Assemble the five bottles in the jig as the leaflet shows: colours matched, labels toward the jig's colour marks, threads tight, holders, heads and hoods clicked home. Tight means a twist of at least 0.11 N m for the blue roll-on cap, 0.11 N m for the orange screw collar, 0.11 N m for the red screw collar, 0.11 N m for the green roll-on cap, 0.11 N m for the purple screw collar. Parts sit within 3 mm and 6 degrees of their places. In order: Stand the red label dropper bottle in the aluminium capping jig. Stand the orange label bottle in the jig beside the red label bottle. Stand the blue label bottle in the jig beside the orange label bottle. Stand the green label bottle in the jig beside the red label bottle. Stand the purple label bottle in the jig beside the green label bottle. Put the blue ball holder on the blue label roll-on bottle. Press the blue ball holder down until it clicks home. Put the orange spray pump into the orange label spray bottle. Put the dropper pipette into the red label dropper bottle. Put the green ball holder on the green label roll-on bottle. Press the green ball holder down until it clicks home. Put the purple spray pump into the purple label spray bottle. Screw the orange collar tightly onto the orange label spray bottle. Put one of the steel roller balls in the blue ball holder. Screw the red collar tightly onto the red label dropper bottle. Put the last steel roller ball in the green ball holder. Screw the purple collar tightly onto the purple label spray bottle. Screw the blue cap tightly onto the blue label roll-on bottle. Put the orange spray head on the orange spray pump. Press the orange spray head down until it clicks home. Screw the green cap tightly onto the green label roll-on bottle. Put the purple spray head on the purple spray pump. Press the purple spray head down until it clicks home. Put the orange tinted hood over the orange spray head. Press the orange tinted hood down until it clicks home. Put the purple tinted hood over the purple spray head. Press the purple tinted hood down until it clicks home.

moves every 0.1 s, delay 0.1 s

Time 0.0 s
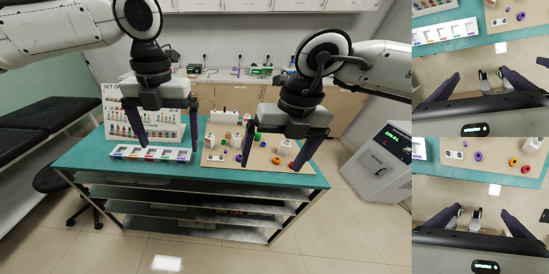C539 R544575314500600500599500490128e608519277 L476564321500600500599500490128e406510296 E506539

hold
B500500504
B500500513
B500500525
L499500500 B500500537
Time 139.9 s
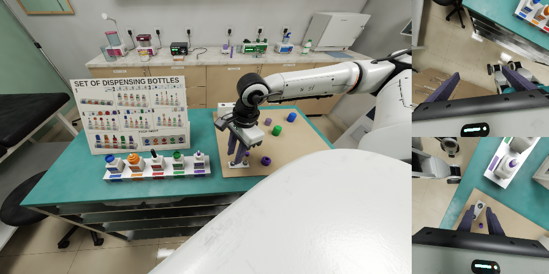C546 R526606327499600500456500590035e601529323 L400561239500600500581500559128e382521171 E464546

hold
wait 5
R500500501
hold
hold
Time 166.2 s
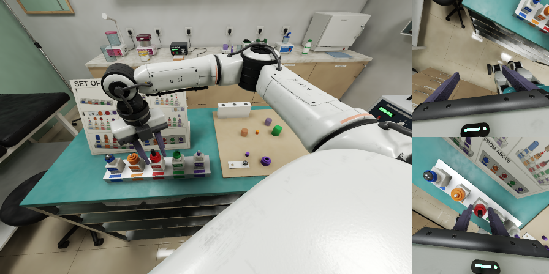C546 R457599322500600500583500556047e530531338 L400561239500600500581500559128e382521171 E464546

R500500500500501500483
hold
hold
hold
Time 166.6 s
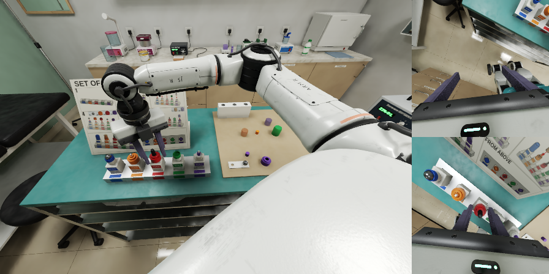C546 R457599322500600500583500556047e530531338 L400561239500600500581500559128e382521171 E464546

hold
hold
R500500500500502500500
R500500500500514500495e501497500
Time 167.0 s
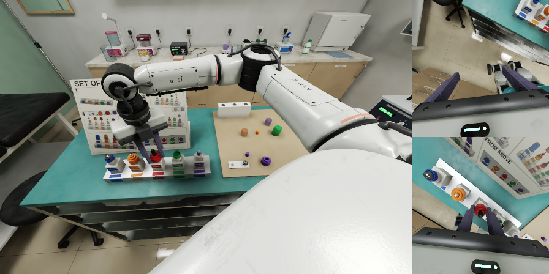C546 R457599322500600500584500555034e530531338 L400561239500600500581500559128e382521171 E464546

R500500500500527500500
R500500500500539500500
R500500500500547500500
R500500500500549500500
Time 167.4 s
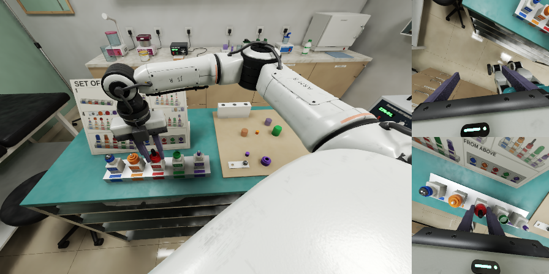C546 R457599322500600500600500502034e530530338 L400561239500600500581500559128e382521171 E464546

R500500500500550500500e499494499
R500500500500550500500
R500500501500550500500
R500501501500550500500
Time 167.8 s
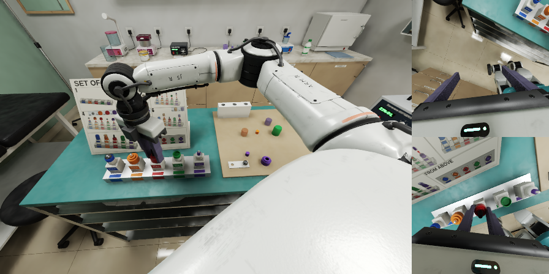C546 R456599322500600500574500433034e530528338 L400561239500600500581500559128e382521171 E464546

R501501501501550500500
R501500500501550500500
R501500500500550500500
R500500500500550499500
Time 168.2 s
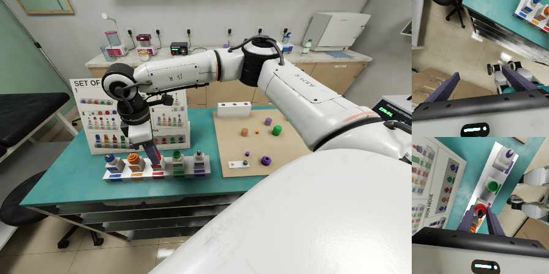C546 R457599322499600500507500400034e531527338 L400561239500600500581500559128e382521171 E464546

R500500500500550499500e499494499
R500500500500550499500
R501500500500550500500
R501501500501550500500
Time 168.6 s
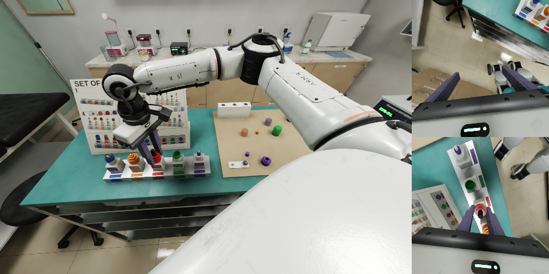C546 R456599322500600500436499423034e530526337 L400561239500600500581500559128e382521171 E464546

R501500500500550499500
R500500500500550499500
R501500500500550499500e498493498
R501500500500550499500
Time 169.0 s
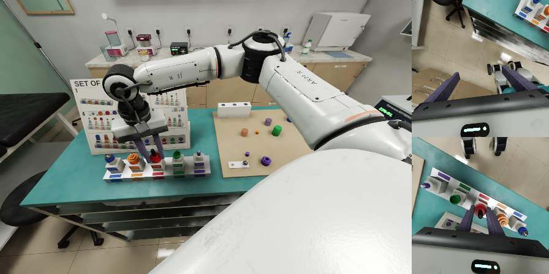C546 R456600322500600500402500479034e530524337 L400561239500600500581500559128e382521171 E464546

R501500500500550499500
R501500500500550499500
R501500500500549499500
R501500500500543499500
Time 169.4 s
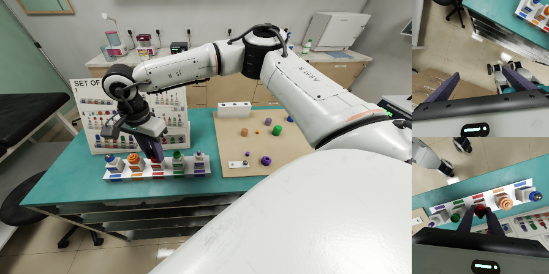C546 R456599322500600500419500559035e530522337 L400561239500600500581500559128e382521171 E464546

R501500500500535500500
R500500499500521500500
hold
hold
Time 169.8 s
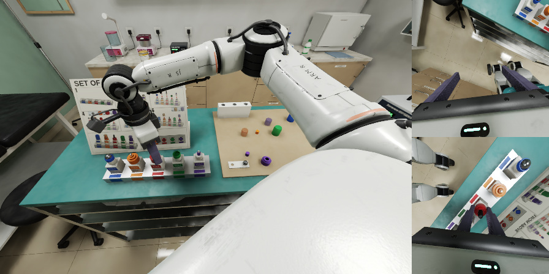C546 R457599322500600500442500581035e529521336 L400561239500600500581500559128e382521171 E464546

R500500500499501500513
hold
hold
hold
